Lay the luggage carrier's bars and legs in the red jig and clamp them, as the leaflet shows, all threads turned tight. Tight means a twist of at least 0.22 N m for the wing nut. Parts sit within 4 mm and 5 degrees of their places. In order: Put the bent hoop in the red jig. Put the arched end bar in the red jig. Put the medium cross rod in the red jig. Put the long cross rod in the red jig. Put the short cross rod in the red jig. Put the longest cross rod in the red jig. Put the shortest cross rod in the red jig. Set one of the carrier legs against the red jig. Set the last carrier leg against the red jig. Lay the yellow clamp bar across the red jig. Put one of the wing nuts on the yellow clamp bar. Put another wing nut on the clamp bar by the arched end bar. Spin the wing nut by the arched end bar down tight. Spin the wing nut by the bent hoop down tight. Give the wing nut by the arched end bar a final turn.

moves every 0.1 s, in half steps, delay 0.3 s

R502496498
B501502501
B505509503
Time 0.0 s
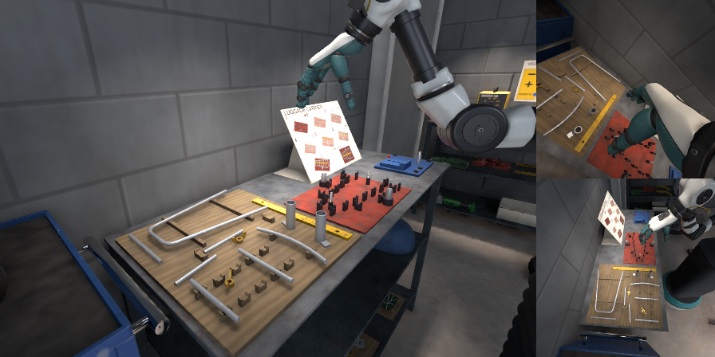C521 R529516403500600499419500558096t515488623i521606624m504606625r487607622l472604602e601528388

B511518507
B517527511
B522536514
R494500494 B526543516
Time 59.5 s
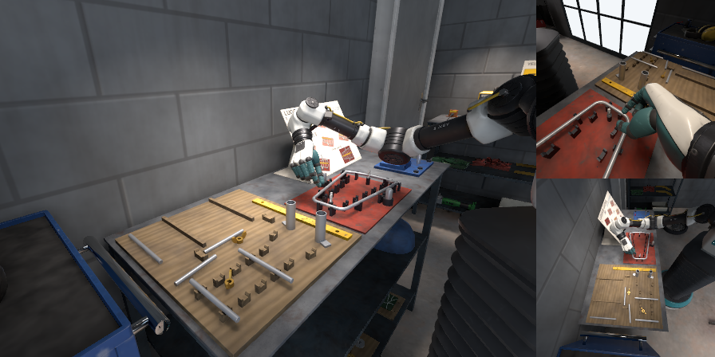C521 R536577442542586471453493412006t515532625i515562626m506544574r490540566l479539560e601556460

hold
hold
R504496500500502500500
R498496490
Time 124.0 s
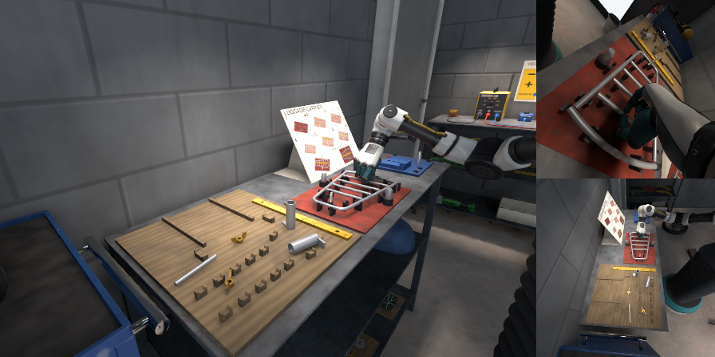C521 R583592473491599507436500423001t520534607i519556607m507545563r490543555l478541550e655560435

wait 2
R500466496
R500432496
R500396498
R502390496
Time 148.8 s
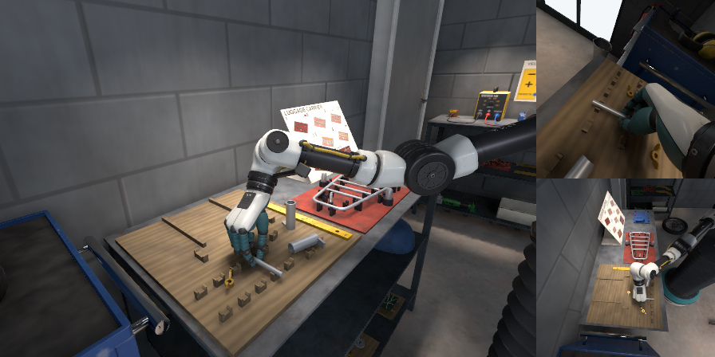C521 R490590368513598488433500426000t515538624i516558625m506544572r490540563l479539557e577547383

R506482502
R510458506i502487495m500500497r500501497l500501498
R523440525
R545438556498502498500m500500497l500501498
R564446583498502496500
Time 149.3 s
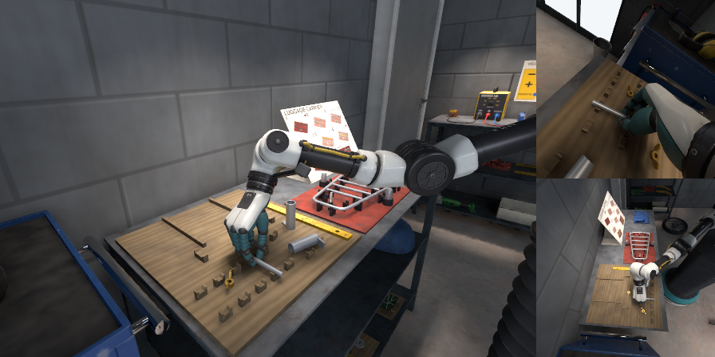C521 R490589368513598488433500426000t515539624i516558625m506544567r490540559l479540554e577547383

R571448595496502496500m500501498r500501499l500501499
R573450595496500494500
R573454595
R573460595498500494500m500500499r499501499
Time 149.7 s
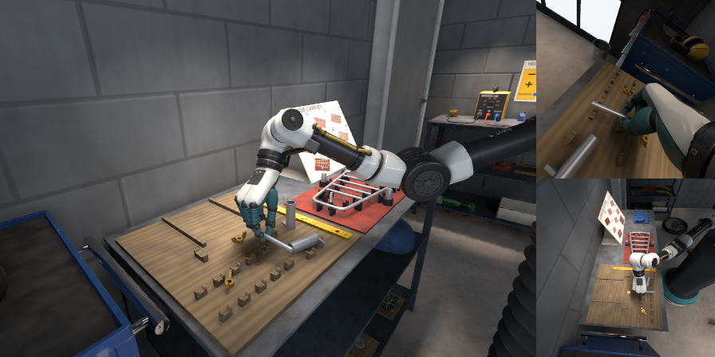C521 R497579377513598488432500427000t515538624i516558625m507544564r490541557l478541551e580554391

R573466597496502494500
R575474599496502494500
R577484602496502494500
R575494601496500494500
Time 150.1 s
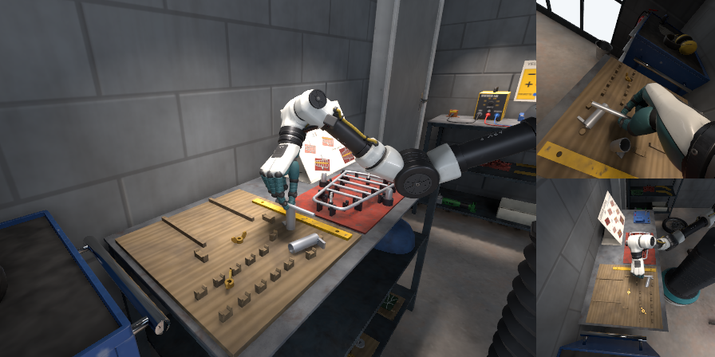C521 R511570396515598486432500427000t515538624i516558625m507545563r490542556l478542551e588559408

R575502603494500494500
R575506601494502496500
R575512599496502496500
R568524589498502496500
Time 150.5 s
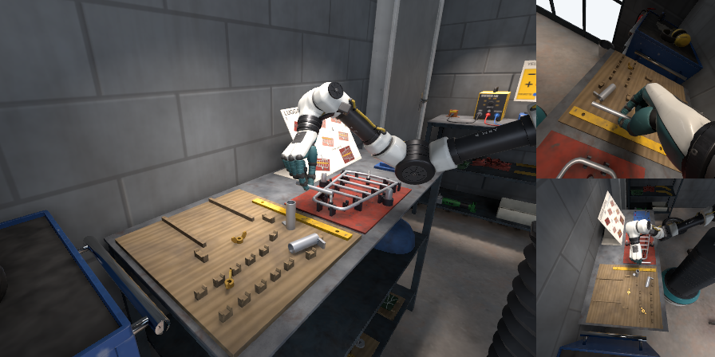C521 R525568416518597484431501428000t515538624i516558625m507545563r489543556l478542551e600558430

R556546573498500496500
R538548550
R519530523498500498500
R508508508
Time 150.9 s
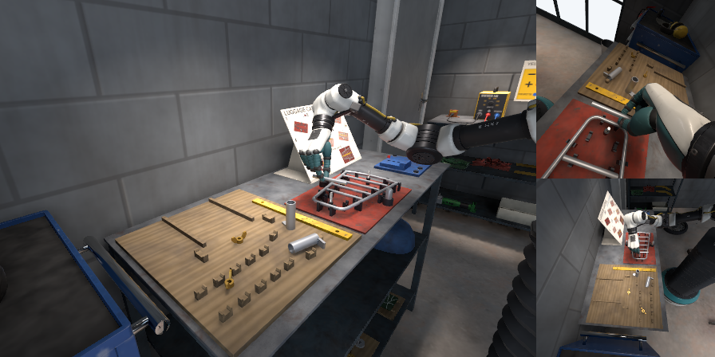C521 R539571435520596481430500428000t515538624i516558625m507545563r489543556l478542551e618551449

hold
hold
hold
R504514498498500498500
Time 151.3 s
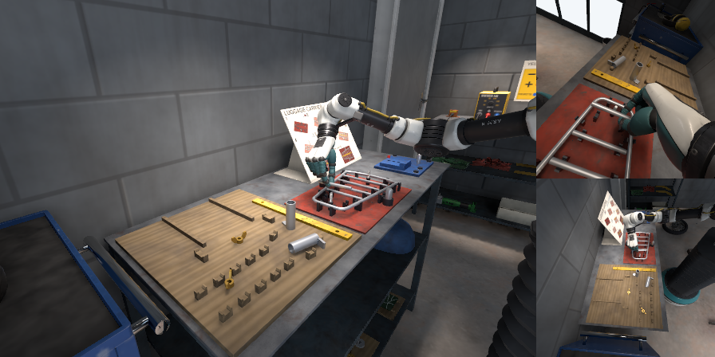C521 R543578442522595479430500428000t515538624i516558625m507545563r489543556l478542551e624548453

R506532498496498494500
R506544498494496492500
R506542496494496494500
R504532498496498496500t503513495
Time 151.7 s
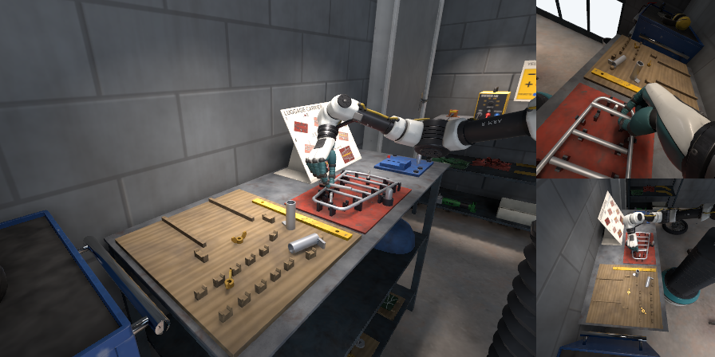C521 R544580442523595479430500428000t515538624i516558625m507545563r489543556l478542551e624548453

R504522498
R504512498
R504512498t501510497i501490497
Rt500503499i500497499
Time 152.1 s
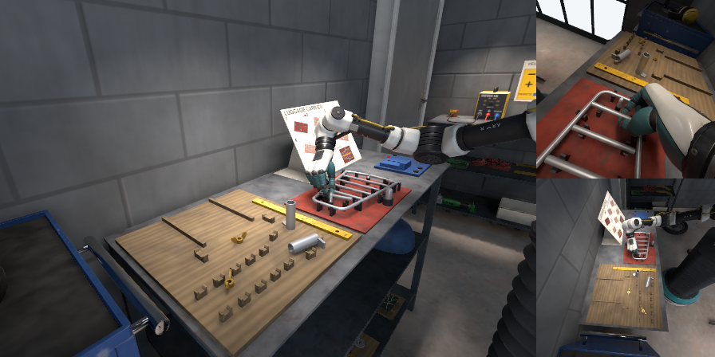C521 R544587441527593476432500427000t515538624i516558625m507545563r489543556l478542551e622553450

Rt500499500i500501500
R502498498t500497500i500503500
Rt500496500i500504500
hold
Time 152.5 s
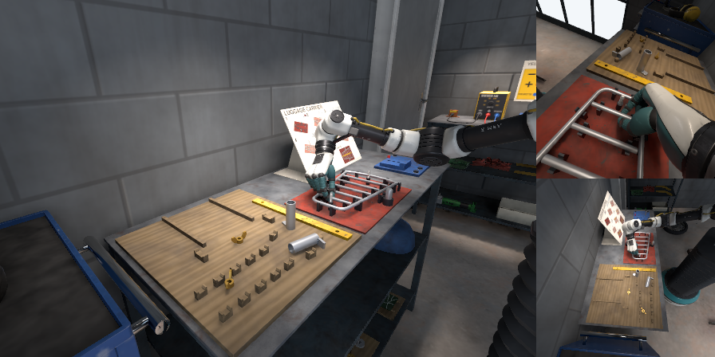C521 R544590441527593475432500427000t516538624i516558625m507545563r489543556l478542551e622554449

Rt500496500i500501500m500499503r500499502l500499502
Rt499497500m500500504r500499504l501498503
Ri499500500m500497506r501497505l501498505
Rm500500507r500499506l500499503
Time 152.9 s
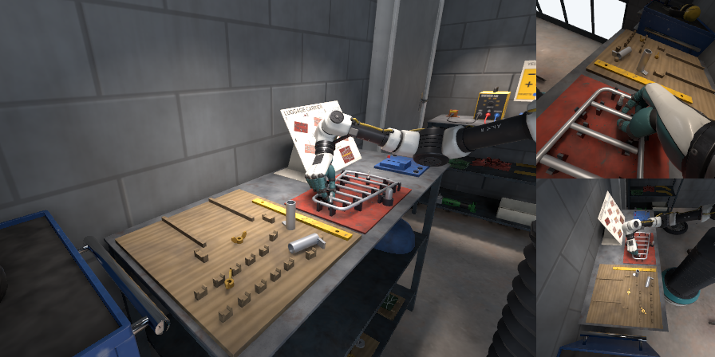C521 R544590441527593475432500427004t516534624i516562625m507545563r489543556l478542551e622554449

Rt500499500m500500505r500500504l500500502
Rm500501504r500500504l500500502
Rr500500502
Rm499500502r500500502
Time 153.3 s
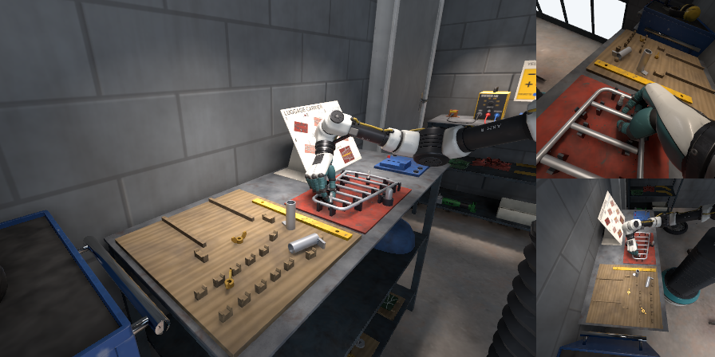C521 R544590441527593476432500427006t515532624i515563625m507543570r490540562l478540556e622554449

R502484500m499500502l501500502
R500462502r500500501
R498436502
R500418500l500500501
R500426498
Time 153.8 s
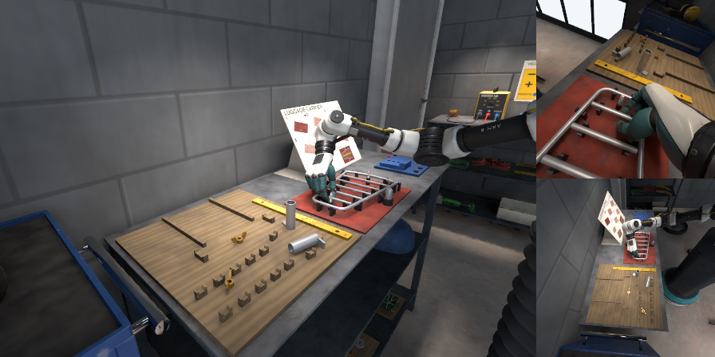C521 R544590441527593475432500427007t515531624i515563625m506543573r490540565l478540558e622554449

R502456498
hold
R504496498
hold
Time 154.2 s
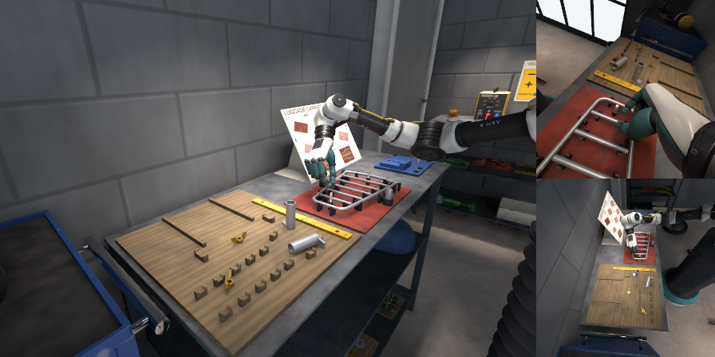C521 R544578442527593476432500427007t515531624i515563625m506543574r490540566l479539559e620549450

hold
B500508497
B501522491
B501538485
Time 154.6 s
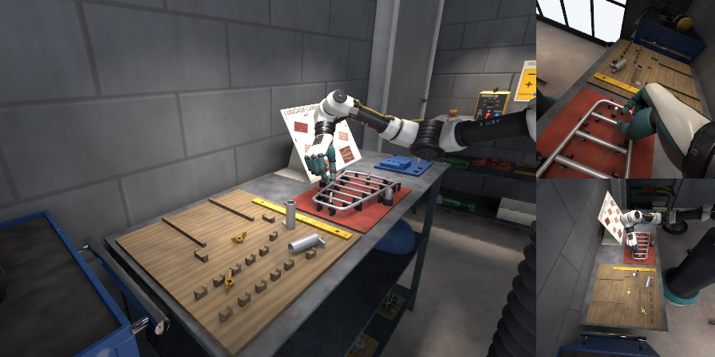C521 R544575442527593476432500427007t515531624i515563625m506543574r490540566l478539559e619549450

B502551481
B502558478
B502561476
B502556478
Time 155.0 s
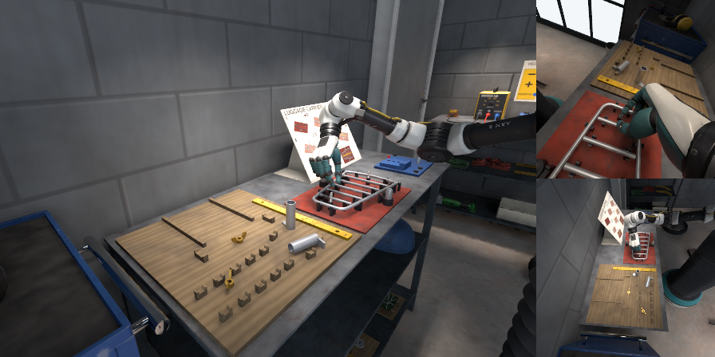C521 R548576436526593474430500429007t515531624i515563625m506543574r490540566l478539559e623549444

B502547482
B501535486
B501519492
hold
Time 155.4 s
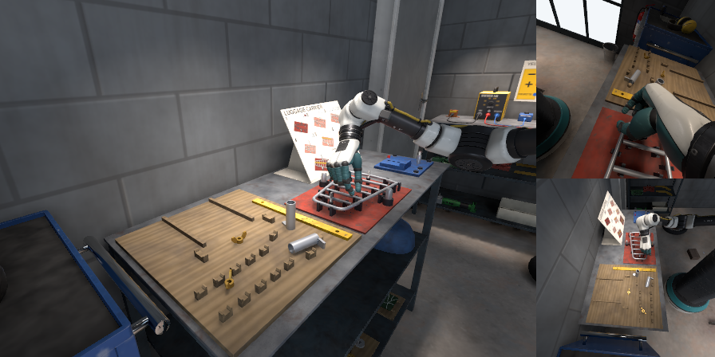C521 R556575418524593474425501434007t515531624i515563625m506543574r490540566l478539559e631549422

hold
hold
hold
hold
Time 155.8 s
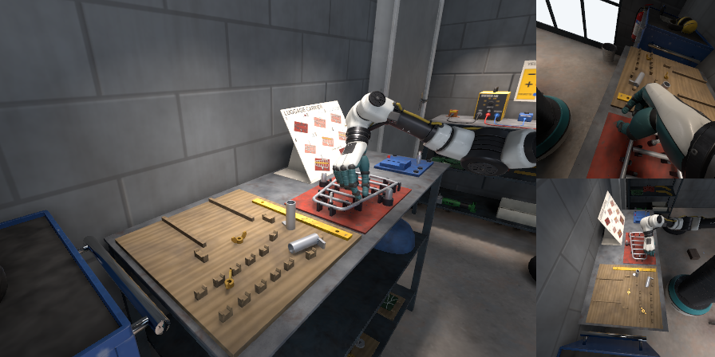C521 R558575414524593473424500435007t515531624i515563625m506543574r490540566l478539559e634549414

hold
hold
hold
R482496491506514502500t500492500i500508500
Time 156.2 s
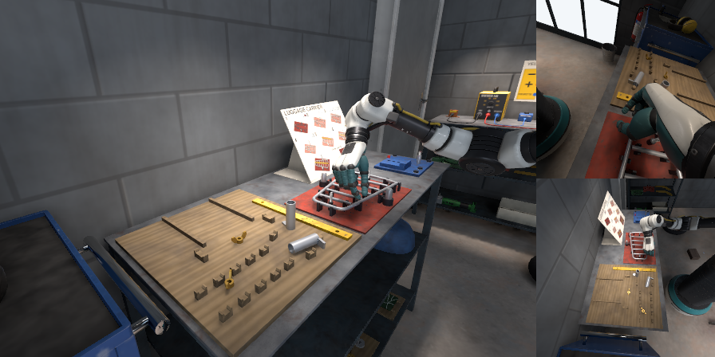C521 R558575414524593473424500435007t515531624i515563625m506543574r490540566l478539559e634549414

R463494482512528503500
R451494474516538505500
R449494474518540507500
R447496476518538507500
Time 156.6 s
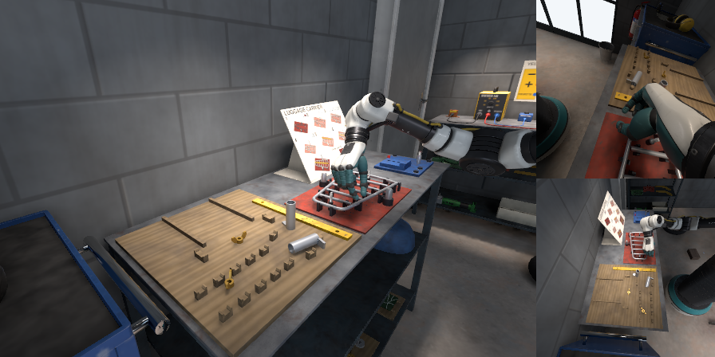C521 R556575414522594474421502439012t515528624i515566625m506543574r490540566l478539559e634549414

R447496476518538505500
R447496476516538505500
R449496474518540505500
R451496474518538505500
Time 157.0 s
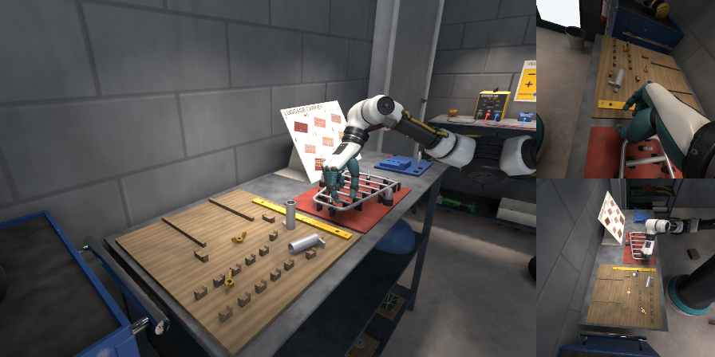C521 R546575410514597479409504459018t515523624i515570625m506543574r490540566l478539559e634553412

R453496472518538503500
R457496472518538501500
R459498470518538499500
R461498470518538499500
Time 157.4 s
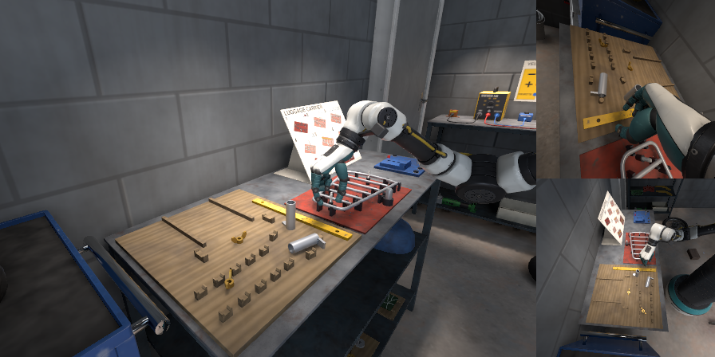C521 R534575405506599489401504488019t515523624i515570625m506543574r490540566l478539559e626562403

R462500468518538497500
R466500468518538497500
R468502465518538495500
R470502465520538493500
